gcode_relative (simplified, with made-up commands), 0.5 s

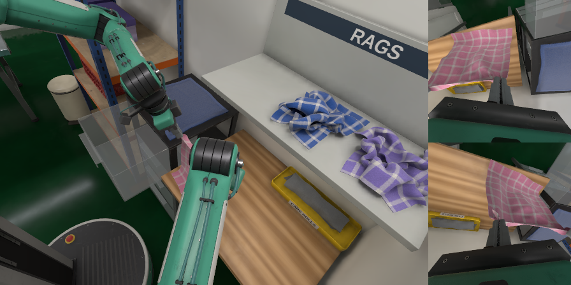R 565 -102 1068, 28 28 -92, -71 71 0, 2. L 499 91 1067, 39 -3 -92, 9 100 0, 2. Base. Camera 400 -368 1575, 29 59 -76, 94 -34 9

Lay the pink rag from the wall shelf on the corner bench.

T1 G91 G1 X45.2 Y11.8 Z-35.9 A1.7 B-1.8 C0.1 S3.0
T2 G91 G1 X45.0 Y12.7 Z-36.3 A-0.2 B-2.5 C0.4 S3.2
